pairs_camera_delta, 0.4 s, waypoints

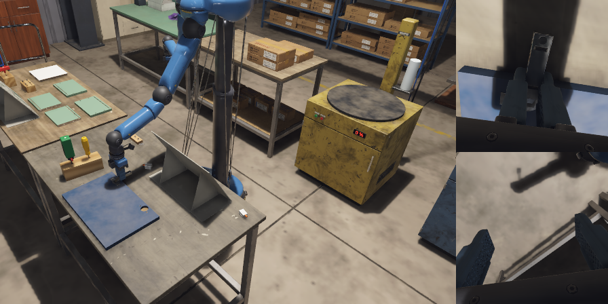R -444 -622 2618, -4 81 59, 19 58 -79, 94. L -534 121 1722, -4 81 59, 69 45 -56, 16. Base. Camera 1166, 4 -81 -59

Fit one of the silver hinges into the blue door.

R: position x=+0 y=+0 z=+0 | L: position x=+0 y=+0 z=+1 rotation rx=-0.1 ry=+0.2 rz=+0.2 grip=+19 | base forward=+0 left=+0 turn_left=+0.0
